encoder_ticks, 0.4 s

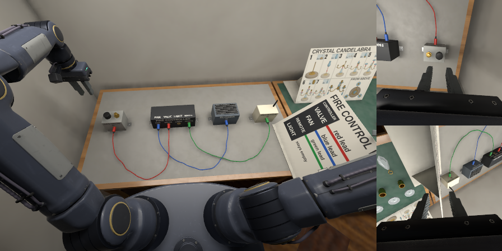R joints 74 35 -11 49 38 101 -75, 264 -677 1082, 50 43 -75, 0 87 50, 40. L joints 7 29 -6 71 -17 75 -9, 524 368 1093, 0 1 -100, 0 100 1, 27. Torso joints 574. Base. Head -4 58. Camera 41 -6 1573, 53 -4 -85, -7 -100 0
2894,2445,1920,2605,2479,3192,1189,40,2129,2382,1975,2861,1851,2907,1947,27,574,0,0,2048,2003,2709

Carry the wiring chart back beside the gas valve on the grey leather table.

2856,2439,1925,2700,2471,3100,1167,40,2129,2382,1975,2861,1851,2907,1947,27,574,0,0,2048,2005,2707
